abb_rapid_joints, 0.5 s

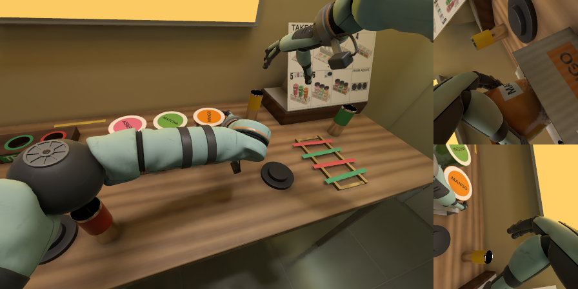R joints 148 94 -114 109 110 -66 21, 556 -320 272, 30 -32 -90, 82 57 6, 81, tips 13 -14 101, 17 92 102, 3 93 104. L joints 109 3 -81 68 56 -102 54, 602 -153 108, 68 58 -44, -64 76 1, 81, tips 13 15 101, 18 -93 102, 4 -93 104. Torso joints 164. Base. Head -17 31. Camera 201 -29 431, 68 -25 -69, -29 -96 7
T_ROB_R: MoveAbsJ [148.4,94.1,-114.2,108.8,110.1,-66.4,20.7], vmax, fine, tool0;
T_ROB_R: g_MoveTo 80.6;
T_ROB_R: Set_thumb [12.6,-14.5,101.4];
T_ROB_R: Set_index [17.4,92.4,102.5];
T_ROB_R: Set_middle [3.5,93.3,103.8];
T_ROB_L: MoveAbsJ [108.9,2.9,-81.3,68.2,55.9,-102.1,54.5], vmax, fine, tool0;
T_ROB_L: g_MoveTo 80.6;
T_ROB_L: Set_thumb [12.8,14.8,101.5];
T_ROB_L: Set_index [17.5,-92.6,102.4];
T_ROB_L: Set_middle [3.6,-92.8,103.8];
Set_torso [163.5];
Set_base [0.0,0.0,0.0];
Set_head [-17.2,30.9];

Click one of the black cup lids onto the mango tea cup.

T_ROB_R: MoveAbsJ [140.7,87.9,-113.8,97.4,123.8,-60.8,8.9], vmax, fine, tool0;
T_ROB_R: g_MoveTo 79.9;
T_ROB_R: Set_thumb [12.6,-2.9,105.7];
T_ROB_R: Set_index [17.4,84.4,106.0];
T_ROB_R: Set_middle [3.5,87.4,106.0];
T_ROB_L: MoveAbsJ [107.4,-2.3,-72.5,67.1,54.1,-110.7,52.8], vmax, fine, tool0;
T_ROB_L: Set_thumb [12.9,14.5,101.6];
T_ROB_L: Set_index [17.6,-92.3,102.4];
T_ROB_L: Set_middle [3.7,-93.1,103.7];
Set_base [0.0,-0.1,0.0];
